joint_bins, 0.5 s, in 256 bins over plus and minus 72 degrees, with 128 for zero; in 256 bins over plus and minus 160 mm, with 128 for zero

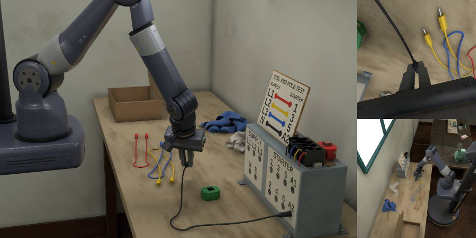R joints 25 52 99 42 35 -119, 470 -93 63, 18 34 -92, -85 52 2, 11. Torso joints 556. Base. Camera 93 -1364 643, 25 91 -32, 97 -26 1

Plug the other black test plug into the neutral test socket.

129 128 117 115 128 190 0 128 128 128 128
